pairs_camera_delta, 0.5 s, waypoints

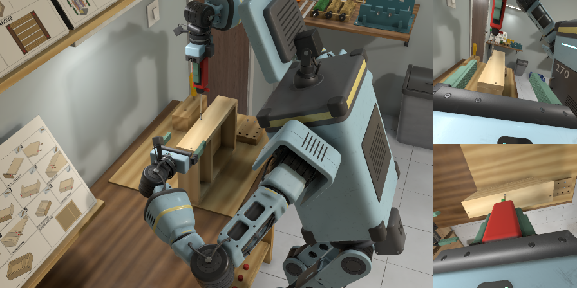R -53 -222 1819, -1 81 58, 38 -54 75, 42. L -93 -9 1690, 38 -54 75, 92 22 -31, 105. Base. Camera 1281, 0 -81 -58

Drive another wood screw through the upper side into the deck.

R: position x=+1 y=+19 z=+13 rotation rx=-0.2 ry=+0.3 rz=-0.5 grip=-10 | L: position x=+0 y=+0 z=+0 rotation rx=-0.1 ry=+0.2 rz=-0.1 | base forward=+0 left=+0 turn_left=+0.0
